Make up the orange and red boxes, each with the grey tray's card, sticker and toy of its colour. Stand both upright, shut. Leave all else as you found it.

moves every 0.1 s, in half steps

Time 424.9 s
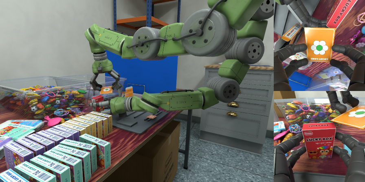C512 R460556428412519543544501590065t518459646i518540647m482541647r482460646e590532416 L466540449512596525401513497049t518532632i518468632m482468632r482532632e514491381

L502506498
L502504500
L502502500
hold
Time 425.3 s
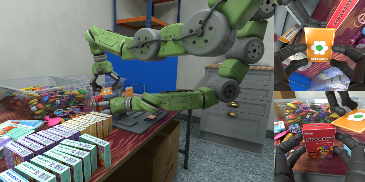C512 R460556428412519543544501590065t518459646i518540647m482541647r482460646e590532416 L466541448512596525401513497049t518532632i518468632m482468632r482532632e514492381

hold
hold
hold
L504500500
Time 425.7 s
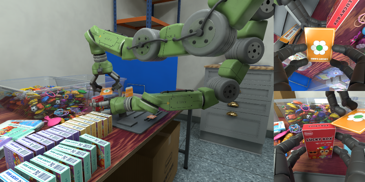C512 R460556428412519543544501590065t518459646i518540647m482541647r482460646e590532416 L466541448512596525401513497049t518532632i518468632m482468632r482532632e514492381

L504502500
L504504498
hold
hold
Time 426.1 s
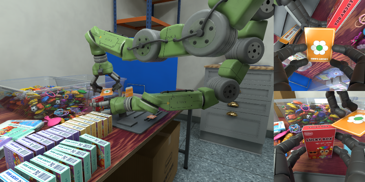C512 R460556428412519543544501590065t518459646i518540647m482541647r482460646e590532416 L466542448512596525401513497049t518532632i518468632m482468632r482532632e515493381

L502502500
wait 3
L502498498
hold
L502496500
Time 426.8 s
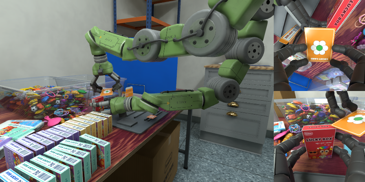C512 R460556428412519543544501590065t518459646i518540647m482541647r482460646e590532416 L466542448512596525401513497049t518532632i518467632m482468633r482532632e515493381

L502496500
hold
hold
hold
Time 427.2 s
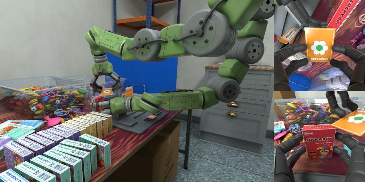C512 R460556428412519543544501590065t518459646i518540647m482541647r482460646e590532416 L466542448512596525401513497049t518532632i518468632m482468633r482532632e515492381

hold
hold
L502496498
hold
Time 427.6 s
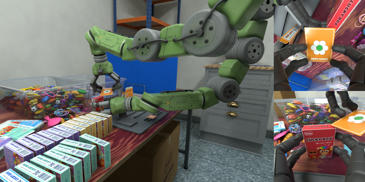C512 R460556428412519543544501590065t518459646i518540647m482541647r482460646e590532416 L466542448512596525401513497049t518532632i518468632m482468633r482532632e515492381

hold
L502498500
hold
hold
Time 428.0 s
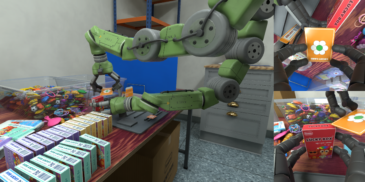C512 R460556428412519543544501590065t518459646i518540647m482541647r482460646e590532416 L466541448512596525401513497049t518532632i518468632m482468633r482532632e515492381

hold
hold
Rt500505500i500495500m500495500r500505500
hold
Rt500505500i500495500m500495500r500505500
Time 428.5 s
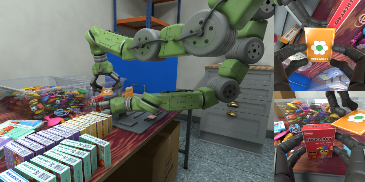C512 R460556428412519543544501590060t518462647i518538647m482538647r482462646e590532416 L466541448512596525401513497049t518532632i518468632m482468633r482532632e515492381

Rt500501500i500498500m500498500r500502500
Rt500505499i500493499m500493499r500507499
hold
hold
Ri500493499
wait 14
L502500500
hold
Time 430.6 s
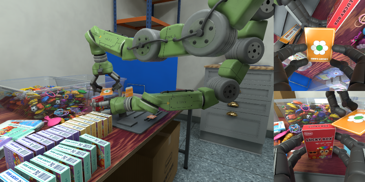C512 R460556428412519543544501590058t518463646i518537646m482537647r482463646e590532416 L466542449512596525401513497049t518532632i518468632m482468633r482532632e515492381

hold
L502496500500498500500
L502492500502498498500
L502484500512498494500
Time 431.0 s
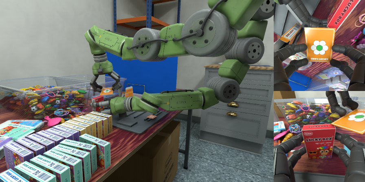C512 R460556428412519543544501590058t518463646i518537646m482537647r482463646e590532416 L466541449513596526401514496049t518532632i518468632m482468633r482532632e515492381

L500478498524498491500
L500478498532500487500
L500482496534500485500
L498486496532500485500
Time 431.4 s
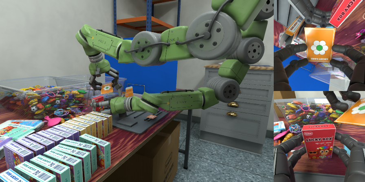C512 R460556428412519543544501590058t518463646i518537646m482537647r482463646e590532416 L466536449521586547403524500049t518532632i518468632m482468633r482532632e514495375

L498490496530500487500
L500494496518500492500
L502500498
L502500500502500500500
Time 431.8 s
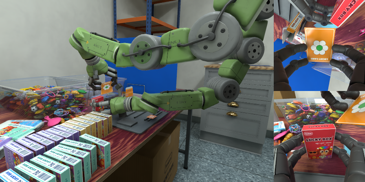C512 R460556428412519543544500590058t518463646i518537646m482537647r482463646e590532416 L466536449525579556404529503049t518532632i518468632m482468633r482532632e513498371

hold
hold
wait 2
L502500498
L502502498
